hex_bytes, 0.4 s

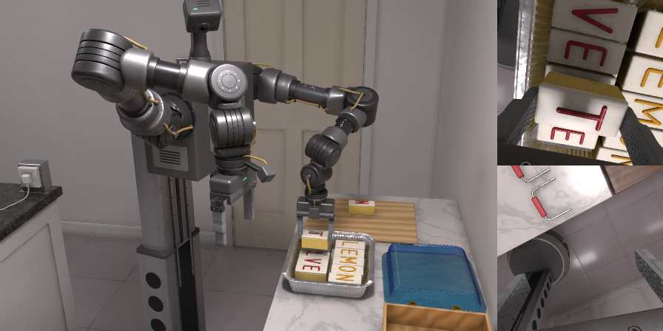R -43 513 1016, 0 100 0, -45 0 -89, 110. L 180 820 1542, -1 100 0, 97 1 -24, 81. Base. Camera 932, -1 35 94, 100 3 0

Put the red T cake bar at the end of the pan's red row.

80080480280080080000037180D8197F48097CD467800800800
